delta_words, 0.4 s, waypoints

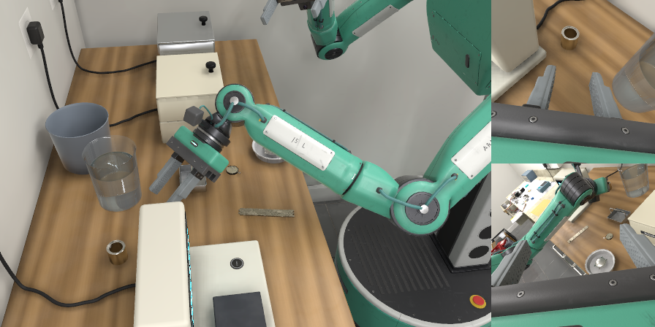R 98 405 961, -36 26 -90, -84 33 43, 110. L -144 594 598, -62 57 -54, -66 -1 75, 42. Camera 674, 0 65 76, 100 -1 0

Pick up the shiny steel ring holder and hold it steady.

R right 0 tipaway 0 L left 60 down 16 near 62 ccw 8
